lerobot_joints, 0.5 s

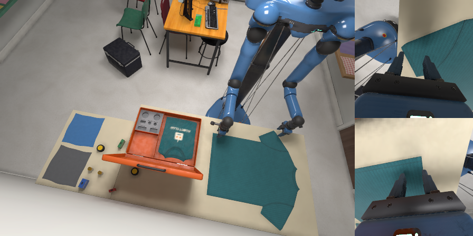R joints 4 16 75 0 -91 -94, 532 -251 84, 0 0 -100, -100 0 0, 43. L joints 6 -3 98 0 -95 -96, 414 251 81, 0 0 -100, 100 0 0, 51. Torso joints 815. Base. Camera 1086 -560 1377, -43 -3 -90, -18 98 5
{"right_j1.pos": 4.4, "right_j2.pos": 15.8, "right_j3.pos": 75.0, "right_j4.pos": -0.1, "right_j5.pos": -90.5, "right_j6.pos": -94.5, "right_grip.pos": 46, "left_j1.pos": 6.2, "left_j2.pos": -3.3, "left_j3.pos": 98.1, "left_j4.pos": 0.2, "left_j5.pos": -94.8, "left_j6.pos": -96.1, "left_grip.pos": 54, "t1.pos": 815.2, "forward.pos": 0.0, "left.pos": 0.0, "turn_left.pos": 0.0}

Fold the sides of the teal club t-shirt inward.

{"right_j1.pos": 4.4, "right_j2.pos": 16.3, "right_j3.pos": 72.3, "right_j4.pos": -0.1, "right_j5.pos": -88.3, "right_j6.pos": -94.4, "right_grip.pos": 46, "left_j1.pos": 6.0, "left_j2.pos": -3.2, "left_j3.pos": 96.0, "left_j4.pos": 0.2, "left_j5.pos": -92.9, "left_j6.pos": -95.8, "left_grip.pos": 54, "t1.pos": 815.2, "forward.pos": -0.1, "left.pos": 0.2, "turn_left.pos": 0.0}
